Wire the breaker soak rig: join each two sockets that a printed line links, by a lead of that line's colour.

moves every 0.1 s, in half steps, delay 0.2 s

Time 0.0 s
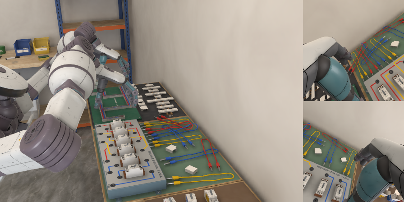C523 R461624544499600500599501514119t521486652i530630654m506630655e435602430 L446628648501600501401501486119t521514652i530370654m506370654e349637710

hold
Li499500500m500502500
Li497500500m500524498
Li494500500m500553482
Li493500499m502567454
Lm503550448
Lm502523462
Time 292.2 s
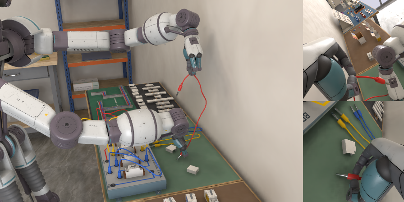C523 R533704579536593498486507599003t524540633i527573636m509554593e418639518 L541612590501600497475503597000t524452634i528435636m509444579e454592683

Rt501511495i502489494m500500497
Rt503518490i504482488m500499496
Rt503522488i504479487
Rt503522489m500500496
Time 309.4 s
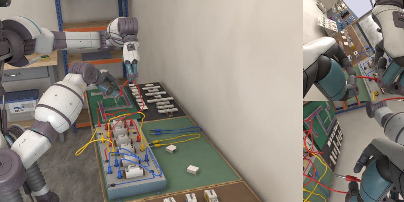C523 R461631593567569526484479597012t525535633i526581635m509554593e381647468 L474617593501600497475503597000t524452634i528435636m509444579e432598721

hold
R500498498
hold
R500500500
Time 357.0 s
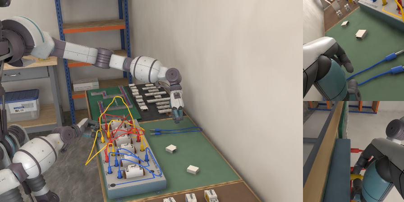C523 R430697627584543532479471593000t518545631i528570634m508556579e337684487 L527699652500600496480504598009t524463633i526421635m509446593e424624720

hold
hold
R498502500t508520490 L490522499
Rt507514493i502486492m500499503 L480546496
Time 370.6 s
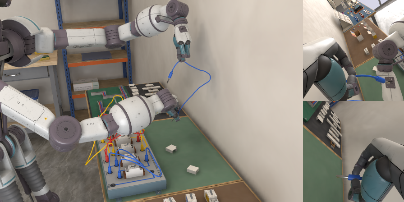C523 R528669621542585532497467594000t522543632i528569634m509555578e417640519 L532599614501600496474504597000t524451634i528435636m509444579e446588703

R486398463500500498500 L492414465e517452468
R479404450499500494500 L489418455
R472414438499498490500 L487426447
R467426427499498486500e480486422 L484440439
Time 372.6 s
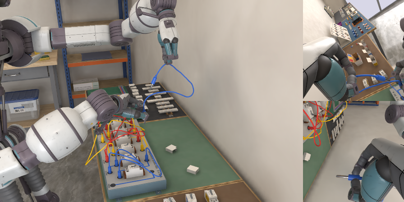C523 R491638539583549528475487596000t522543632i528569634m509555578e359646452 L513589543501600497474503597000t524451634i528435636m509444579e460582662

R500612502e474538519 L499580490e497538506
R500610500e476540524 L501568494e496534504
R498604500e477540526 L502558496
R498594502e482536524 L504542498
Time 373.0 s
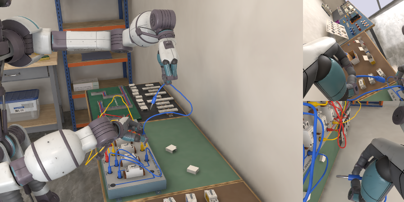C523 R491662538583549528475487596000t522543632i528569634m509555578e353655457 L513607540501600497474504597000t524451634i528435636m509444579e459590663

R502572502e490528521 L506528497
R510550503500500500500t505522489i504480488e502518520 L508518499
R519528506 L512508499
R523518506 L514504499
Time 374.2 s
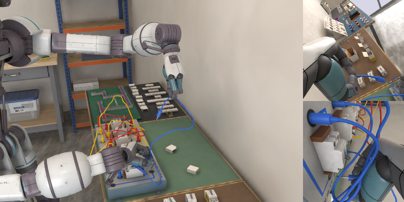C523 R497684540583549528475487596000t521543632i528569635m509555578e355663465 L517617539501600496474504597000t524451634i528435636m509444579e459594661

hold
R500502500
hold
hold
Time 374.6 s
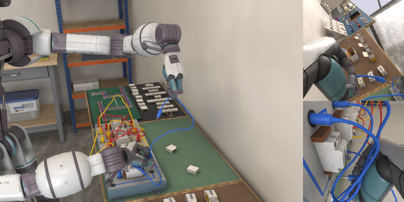C523 R497685540583549528475487596000t521543632i528569635m509555578e355663465 L517617539501600496474504597000t524451634i528435636m509444579e459594661

hold
hold
R500504500502500502500
R500508498507500505500
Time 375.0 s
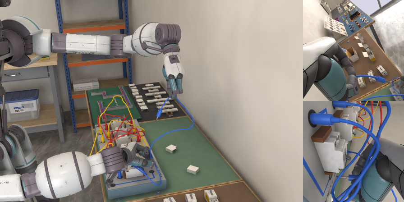C523 R497685540583549528475487596000t521543632i528569635m509555578e355663466 L517617539501600496474504597000t524451634i528435636m509444579e459594661

R502510498509500507500
R502510496509500505500
R500510498
R500512500
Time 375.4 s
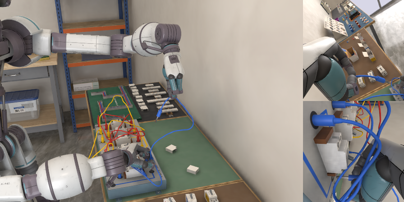C523 R497687539581550531476480595000t521543632i528569635m509555578e355664467 L517617539501600496474504597000t524451634i528435636m509444579e459594661

R500512500
R500512500
R500512500
R500510500
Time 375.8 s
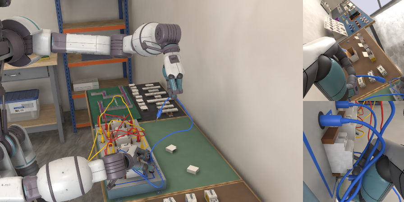C523 R497689539581550531476480595000t521543632i528569635m509555578e355665468 L517617539501600496474504597000t524451634i528435636m509444579e459594661

hold
hold
R500500500
hold
hold
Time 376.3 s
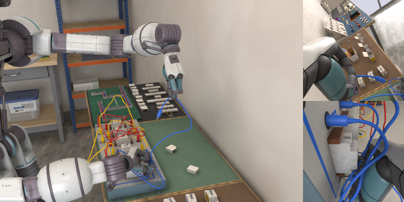C523 R497691539581550531476480595000t521543632i528569635m509555578e354666469 L517617539501600496474504597000t524451634i528435636m509444579e459594661

R500498500
hold
hold
hold
R500506500499514506500
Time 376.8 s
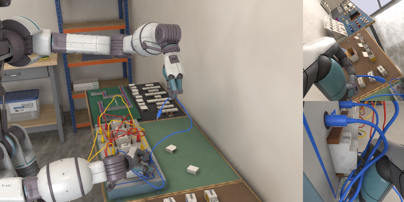C523 R497690539581550531476480595000t521543632i528569635m509555578e355666469 L517617539501600496474504597000t524451634i528435636m509444579e459594661

R500510502497528512500
R500508502498534516500
R500506500498534520500e503470468
R500504500498522520500
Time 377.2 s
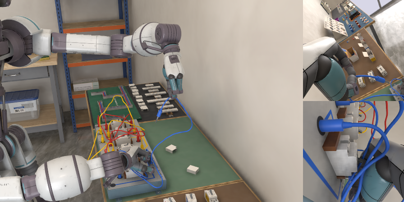C523 R497692539580557517493480598000t520543632i528569635m509555578e353664466 L517617539501600496474504597000t524451634i528435636m509444579e459594661

R500506498500508518500t507523488i504479487
R498514500
R498522500500500504500
R498530498
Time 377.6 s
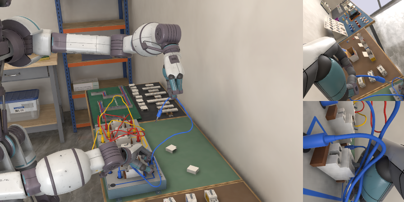C523 R497693539574566510505480598000t520543632i528569635m509555578e356660463 L518617539501600496474504597000t524451634i528435636m509444579e459594661

R498536498
R498534498
R500526498
R500526498
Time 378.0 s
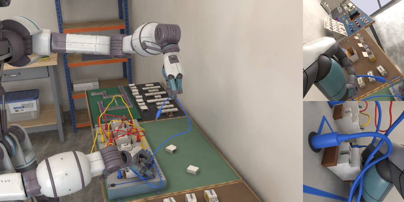C523 R497697539574566510505480598000t519543632i528569634m509556578e355661464 L517617539501600496474504597000t524451634i528435636m509444579e459594661

R500524498
R500516498
R500508498
hold
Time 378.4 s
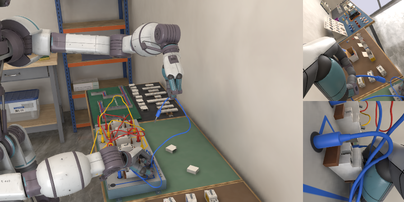C523 R497697539574567510505480598000t518544632i528569635m509556578e355661464 L517617539501600496474504597000t524451634i528435636m509444579e459595661

R500508498
hold
hold
hold
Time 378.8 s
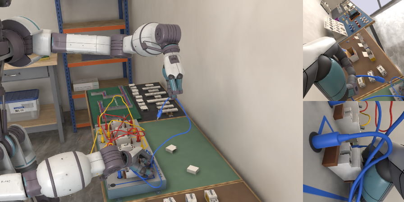C523 R497697539574567510505480598000t518544632i528569635m509556578e355661464 L517617539501600496474504597000t524451634i528435636m509444579e459594661

hold
hold
hold
hold
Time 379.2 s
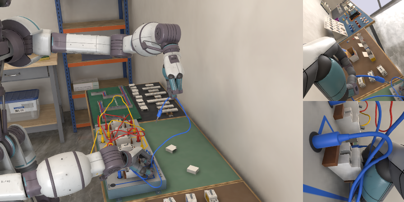C523 R497697539574567510505480598000t519543632i528569635m509556578e355661464 L517617539501600496474504597000t524451634i528435636m509444579e459594661

hold
hold
hold
hold
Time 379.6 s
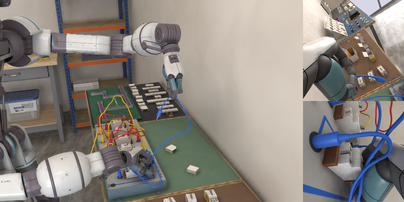C523 R497697539574567510505480598000t519543632i528569635m509556578e355661464 L517617539501600496474504597000t524451634i528435636m509444579e459594661

R498504498t508521489i503480488m500500501
R498500498t507513494i502489493m500499505
R498500498t506500500i499503499m500501509
R496496498t504493502i498511501m500499512
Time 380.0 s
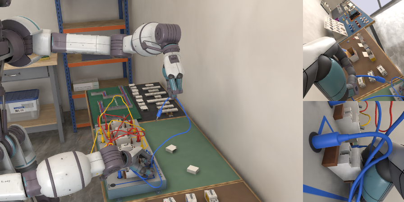C523 R497697539574567510505480598000t519543632i529569635m509555579e355661464 L517617539501600496474504597000t524451634i528435636m509444579e459594661

R492482499t504491502i497512501m500499511
R488462501t503491501i497511500m500500509
R474438501i499504500m500501507
R460422498498498502500t502497499i500500499m500501502
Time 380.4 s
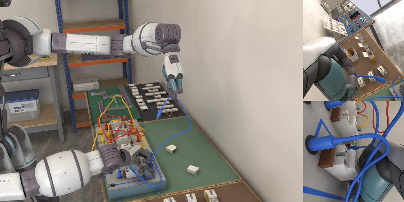C523 R495692538574567510505480598012t524535634i526581635m509554593e355659462 L517616539501600496474504597000t524451634i528435636m509444579e459594661

R457408496498494502500t500500499i500498500m500500499
R463402496500490502500t499502500m500500497e498452458
R481398494500486502500
R499394490498484504500t499502500
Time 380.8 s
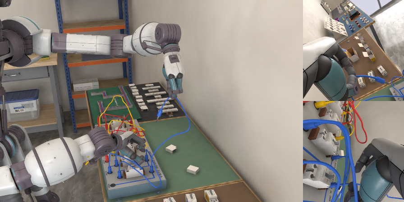C523 R486673538573567512501481598014t525534633i526581635m509555594e352651453 L517616539501600496474504597000t524451634i528435636m509444579e459594661

R511390489498484504500
R515390490498484504500
R517392490498484504500
R525392487498486504500
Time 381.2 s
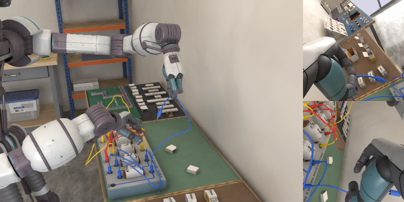C523 R487650536569569519491482598012t524536633i526581635m509555593e360641449 L518617539501600496474504597000t524451634i528435636m509444579e459594661

R547406485498488502500
R563426486498490502500
R565450489
R553466491
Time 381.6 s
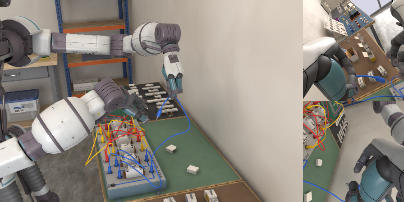C523 R496629534566571525482483597012t524536633i526581635m509555593e374632452 L517616539501600496474504597000t524451634i528435636m509444579e459594661

R528484495
hold
R498500498
hold
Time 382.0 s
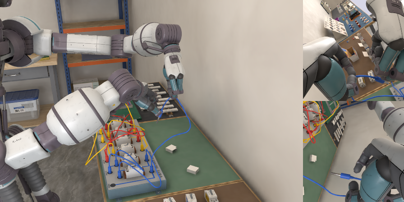C523 R503624533566571525481484597012t524536633i526581635m509555593e381630455 L518617539501600496474504597000t524451634i528435636m509444579e459594661

hold
hold
hold
hold
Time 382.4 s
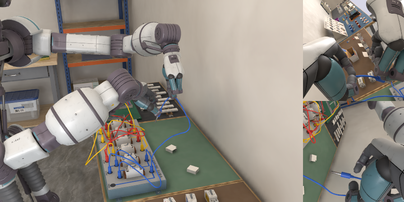C523 R503624532566571524482484597012t524536633i526581635m509555593e381630455 L517617539501600496474504597000t524451634i528435636m509444579e459594661

hold
hold
hold
hold
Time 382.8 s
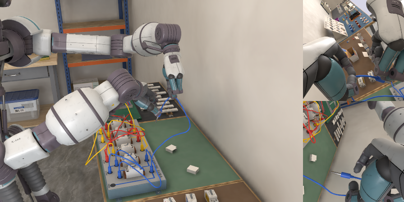C523 R503624532566571524482484597012t524536633i526581635m509555593e381630455 L517617539501600496474504597000t524451634i528435636m509444579e459594661

hold
hold
R497512510e496502498
R496526520e494508503
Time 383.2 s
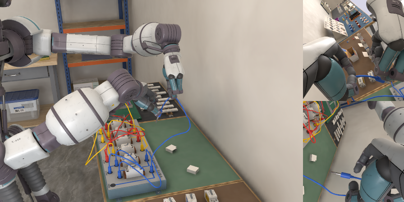C523 R503624532566571524482484597012t524536633i526581635m509555593e381630455 L517617539501600496474504597000t524451634i528435636m509444579e459594661

R505532526502500500500
R517528524502500498500
R524522518
R523512510
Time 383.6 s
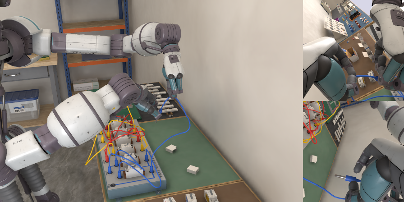C523 R504630537566571525482483597012t524536633i526581635m509555593e381632457 L517617539501600496474504597000t524451634i528435636m509444579e459594661

R514504503
hold
hold
hold
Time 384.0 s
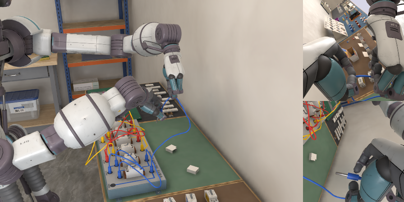C523 R508632538567570525482483597012t524536633i526581635m509555593e384633459 L518617539501600496474504597000t524451634i528435636m509444579e459594661

hold
Ri500499500
Rt500503500i501496500
Rt500504500i501495500
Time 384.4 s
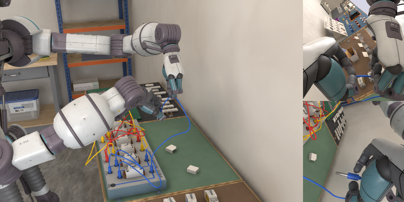C523 R507632538567570525482483597012t524536633i526581635m509555593e383633459 L517617539501600496474504597000t524451634i528435636m509444579e459594661

Ri501495500
Ri500495500
Rt500502500i500495500
Rt500502500i500495500
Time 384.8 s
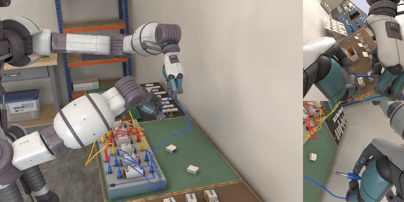C523 R507632538567570525482483597005t524539633i527575635m509555593e383633459 L517617539501600496474504597000t524451634i528435636m509444579e459594661

Rt500503500i501495500
Rt500501499i500498499
Rt501510495i502491494m500500497
Rt502518490i503484489m500499496
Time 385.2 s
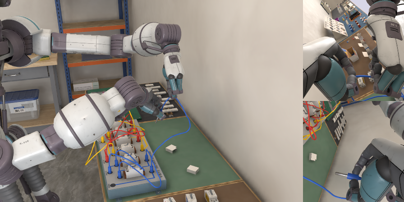C523 R507632538567570525482483597002t524540634i527571636m509555593e383633459 L517617539501600496474504597000t524451634i528435636m509444579e459594661

Rt503521489i504481488
Rm500500496
Rt504520491i500481489m500500496
Rm500500496
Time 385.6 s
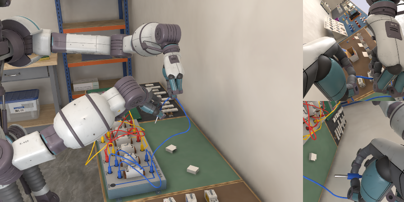C523 R507632538567570525482483597000t523543631i529570634m509554589e383633459 L517617539501600496474504597000t524451634i528435636m509444579e459594661

Rm500500496
hold
Rm500500496
R496500498 L496500498t503482488i504516488m500501502
